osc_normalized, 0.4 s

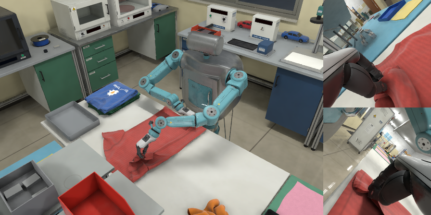R 291 73 34, 0 42 -91, 0 91 42, 0, tips 14 36 124, 21 45 124, 6 47 125. L 731 46 78, 20 -2 -98, -97 10 -20, 0, tips 16 -35 124, 21 -50 126, 5 -49 126. Base. Camera 1373 894 1204, -56 -57 -60, -70 72 -4

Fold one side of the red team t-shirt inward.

[0.000, -0.022, -0.017, 0.000, 0.000, 0.000, 1.00, 0.000, 0.000, 0.000, 0.000, 0.000, 0.000, 0.000, 0.000, 0.000, -0.001, -0.113, -0.190, -0.013, -0.071, -0.049, 1.00, 0.000, 0.000, 0.000, 0.000, 0.000, 0.000, 0.000, 0.000, 0.000, 0.000, 0.000, 0.000]
